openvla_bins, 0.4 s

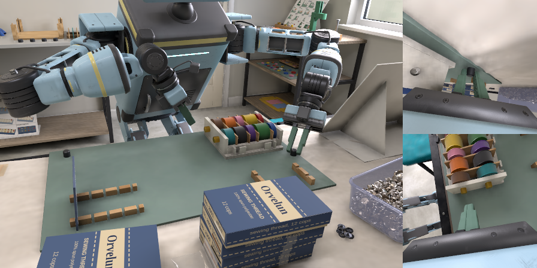R -32 -40 926, 45 71 54, 35 42 -84, 0. L 261 42 912, -37 90 -25, 87 24 -43, 17. Base. Camera 454, 2 -90 -44

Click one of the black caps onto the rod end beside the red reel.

136 144 150 128 128 128 0 129 113 120 145 100 137 0 128 128 128
